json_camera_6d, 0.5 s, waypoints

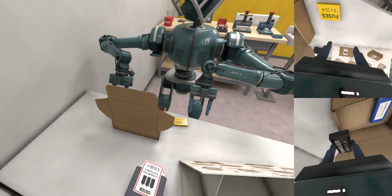R -146 2 732, -15 97 21, 95 20 -24, 49. L 247 63 674, -14 97 21, 96 18 -19, 68. Base. Camera 628, 0 -75 -66
{"right": {"position": [-0.146, 0.002, 0.732], "rotation": [0.276, -0.163, 0.947, 0.949, 0.204, -0.241], "gripper": 0.049}, "left": {"position": [0.247, 0.063, 0.674], "rotation": [0.225, -0.180, 0.958, 0.965, 0.178, -0.194], "gripper": 0.068}, "base": [0.000, 0.000, 0.000]}

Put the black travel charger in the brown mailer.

{"right": {"position": [-0.084, 0.038, 0.704], "rotation": [0.268, -0.165, 0.949, 0.952, 0.198, -0.235], "gripper": 0.034}, "left": {"position": [0.247, 0.063, 0.674], "rotation": [0.225, -0.180, 0.958, 0.965, 0.178, -0.194], "gripper": 0.068}, "base": [0.000, 0.000, 0.000]}
